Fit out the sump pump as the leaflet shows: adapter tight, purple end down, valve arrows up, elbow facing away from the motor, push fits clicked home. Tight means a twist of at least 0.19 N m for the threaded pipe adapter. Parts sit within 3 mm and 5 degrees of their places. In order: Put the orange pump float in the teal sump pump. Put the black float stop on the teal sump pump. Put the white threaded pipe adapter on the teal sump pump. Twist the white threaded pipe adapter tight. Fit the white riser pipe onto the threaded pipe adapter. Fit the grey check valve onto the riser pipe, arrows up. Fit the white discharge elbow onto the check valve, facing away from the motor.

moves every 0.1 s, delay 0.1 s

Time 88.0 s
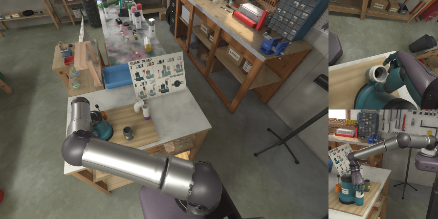C553 R398694348515598515454521414039t515510624i515584625m506543574r490540566l478539560e441602296

hold
hold
R501498499
hold
hold
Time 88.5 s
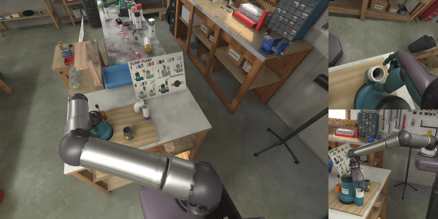C553 R398690348515598515454521414040t515510624i515584625m506543574r490540566l478539560e441600296

hold
hold
R501499499
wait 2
Rt500499500i500501500m500500501
Rt500495501i502507501m499501512
Rt500487501i505512501m498514535
Rt500482499i506517499m499537546
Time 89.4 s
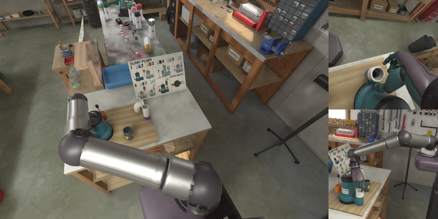C553 R398690348515598515454521414046t515506625i516589626m506543582r490540566l478539560e441600296

Rt500485498i506512499m501557536
Ri504508498m502546515
Ri502503499m501527501
hold
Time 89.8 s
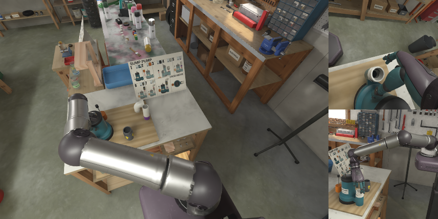C553 R398690348515598515454521414096t515489623i523603625m506600626r490540566l478539560e441600296

hold
R515497502502504502500t500511501i500490500m500488500
R529495506503509504500
R544492510504514506500t500514500i500490499m500488500
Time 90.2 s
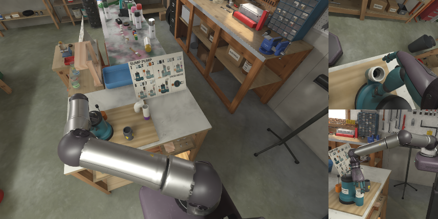C553 R400689348515598516452521415088t515495624i523596626m506598625r490540566l478539560e441599295

R554490513504518508500t500511500i501491499m500489500
R560489514504520508500t500504500i500498500m500497500l501500499
R563489515504521509500t501514500i500492500m500491499r500501498l501501498
R563490515504521509500t500505500i500497500m500498500r500501500l501500500e510474501
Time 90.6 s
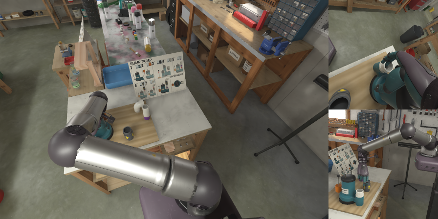C553 R417686352509598518434519428067t515506624i524588625m506588625r490540566l479539559e443588292

R562490517504521509500t501515499i500492500m500493500r500500499l500500499
R559491520504521509500t500496500i500501500m500501501r500500501l500500501
R556492525503521509500
R552494532503521509500i500503500l500500501
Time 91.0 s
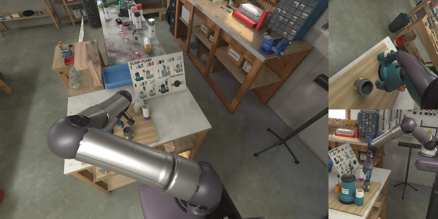C553 R436683359503598521416514447054t515514624i524583625m506583625r490540565l479539559e447580294

R548495537502521509500
R544496542502521509500e514501539
R541497546502521510500e515506541
R538498549502521510500
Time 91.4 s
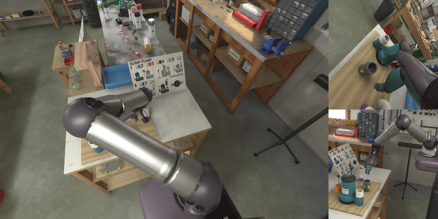C553 R451682371498597523405505469061t515509624i524585625m506585626r490540566l479539560e452577305

R536499550502520510500
R533500547501519509500
R530501543501517509500
R526503538501515508500
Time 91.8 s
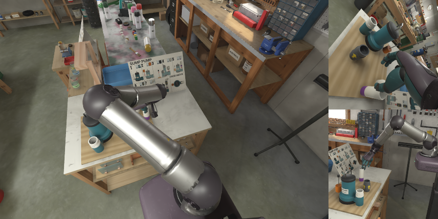C553 R462682388493597525400495492061t515509624i524585625m506585626r490540566l479539560e458579319

R522505534501513507500
R516510528500510505500e511517524
R512513521500507504500
R507511512
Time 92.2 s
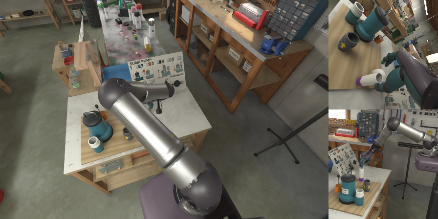C553 R468684399489596527401487506061t515509624i524585625m506585626r490540566l479539560e463583329

hold
hold
hold
R499508502
R498516506
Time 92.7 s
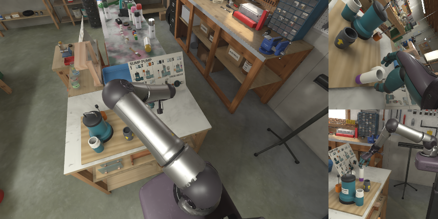C553 R470686401488596527401486508061t515509624i524585625m506585626r490540566l479539560e464586332

R497523508500501500500
R497523508
R498520507
R499517506
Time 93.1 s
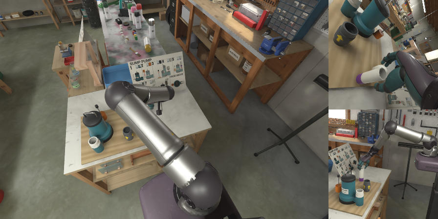C553 R469692403489596527401486508061t515509624i524585625m506585626r490540566l479539560e465591334

R500511504
hold
hold
hold
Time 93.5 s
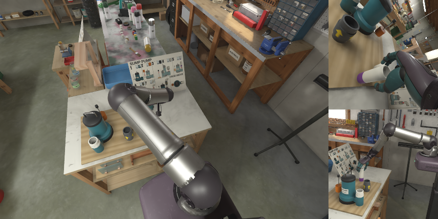C553 R468697405489596527401486509061t515509624i524585625m506585626r490540566l479539560e465594336

Rt500507500i500494500m500494500
Rt500513500i500488500m500488500
Rt500512500i500488500m500488500
R501499499t500506500
Rt501509498i500496499m500495498r500500499l500500499
